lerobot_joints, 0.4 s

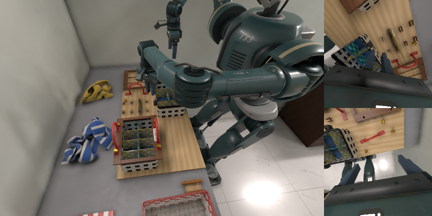R joints -7 138 2 137 123 -52 40, 297 -292 206, 0 0 -100, 0 -100 0, 110. L joints 93 8 -97 85 -86 84 -57, 446 -34 138, -1 0 -100, 72 -69 -1, 20. Torso joints 366. Base. Camera 474 541 614, -10 -69 -72, -99 14 0
{"right_j1.pos": -7.1, "right_j2.pos": 138.2, "right_j3.pos": 2.0, "right_j4.pos": 137.2, "right_j5.pos": 122.8, "right_j6.pos": -52.4, "right_j7.pos": 39.7, "right_grip.pos": 100, "left_j1.pos": 93.2, "left_j2.pos": 7.9, "left_j3.pos": -96.7, "left_j4.pos": 84.9, "left_j5.pos": -85.7, "left_j6.pos": 84.1, "left_j7.pos": -57.4, "left_grip.pos": 18, "t1.pos": 366.1, "forward.pos": 0.0, "left.pos": 0.0, "turn_left.pos": 0.0}

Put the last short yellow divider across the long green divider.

{"right_j1.pos": -7.1, "right_j2.pos": 138.2, "right_j3.pos": 2.0, "right_j4.pos": 137.1, "right_j5.pos": 122.8, "right_j6.pos": -52.4, "right_j7.pos": 39.8, "right_grip.pos": 100, "left_j1.pos": 92.4, "left_j2.pos": 5.6, "left_j3.pos": -97.2, "left_j4.pos": 77.5, "left_j5.pos": -85.9, "left_j6.pos": 83.6, "left_j7.pos": -45.4, "left_grip.pos": 18, "t1.pos": 366.1, "forward.pos": 0.0, "left.pos": 0.0, "turn_left.pos": 0.0}
